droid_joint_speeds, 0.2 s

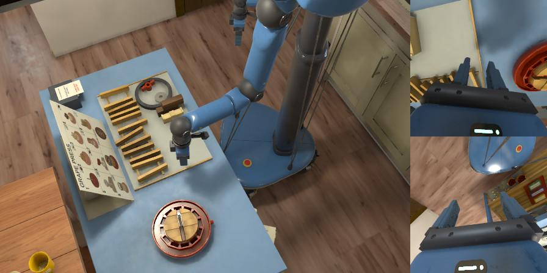R joints 0 -43 132 0 -89 0, 176 -215 889, 0 0 -100, 0 100 0, 94. L joints 40 3 100 0 -101 -31, 371 456 895, 2 1 -100, -15 99 1, 39. Torso joints 782. Base. Camera 207 1213 2355, 5 -51 -86, -100 -7 -2

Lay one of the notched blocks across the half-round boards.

[-0.01, 0.00, 0.00, 0.00, 0.00, 0.01, 0.00, -0.76, -0.25, 0.29, 0.01, -0.05, 0.61, 0.59, 0.000, 0.000, 0.000, 0.00]
